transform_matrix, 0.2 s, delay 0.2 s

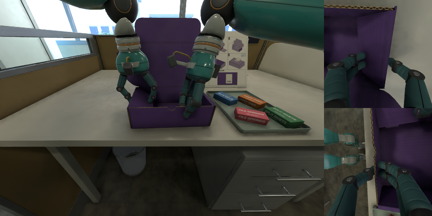R 442 -68 56, -21 21 -95, 98 4 -20, 0, tips 0 -8 144, 12 5 146, -12 6 145. L 523 77 55, 4 -5 -100, -4 100 -6, 48, tips 0 30 146, 12 -36 146, -12 -35 147. Base. Head 0 32. Camera 190 0 224, 85 0 -53, 0 -100 0
right matrix: 0.006 0.979 -0.205 0.442 0.976 0.039 0.215 -0.068 0.218 -0.201 -0.955 0.056; gripper: 0.000; thumb: 0.000 -0.008 0.144; index: 0.012 0.005 0.146; middle: -0.012 0.006 0.145
left matrix: -0.998 -0.044 0.043 0.523 -0.047 0.997 -0.053 0.077 -0.040 -0.055 -0.998 0.055; gripper: 0.048; thumb: 0.000 0.030 0.146; index: 0.012 -0.036 0.146; middle: -0.012 -0.035 0.147
base: 0.000 0.000 0.000
head: -0.001 0.559

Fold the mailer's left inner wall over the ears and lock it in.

right matrix: 0.007 0.977 -0.213 0.441 0.977 0.039 0.211 -0.069 0.214 -0.209 -0.954 0.049; thumb: 0.000 0.016 0.130; index: 0.012 -0.012 0.137; middle: -0.012 -0.009 0.138
left matrix: -0.963 -0.045 0.264 0.529 -0.024 0.996 0.082 0.080 -0.267 0.072 -0.961 0.040; gripper: 0.042; thumb: 0.000 0.024 0.145; index: 0.012 -0.034 0.146; middle: -0.012 -0.032 0.147
